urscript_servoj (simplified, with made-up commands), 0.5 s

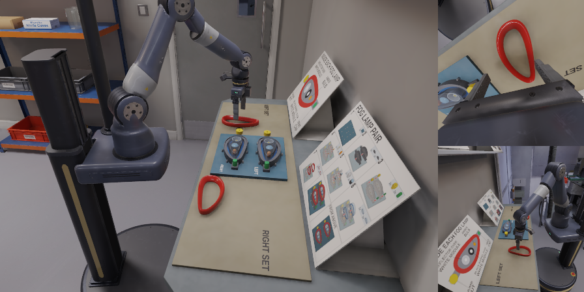R joints -28 39 85 -1 55 -128, 474 218 80, 1 -1 -100, 40 92 0, 100. Torso joints 542. Base. Camera 307 -953 625, 6 85 -52, 100 -7 -1
servoj([-0.4862, 0.6804, 1.4921, -0.0113, 0.9626, -2.2419])
rq_move(23)
set_torso([0.542])
set_base([0.000, 0.000, 0.0000])

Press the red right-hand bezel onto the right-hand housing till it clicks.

servoj([-0.5345, 0.7341, 1.4879, 0.0032, 0.9138, -2.2685])
set_base([0.000, 0.000, 0.0001])
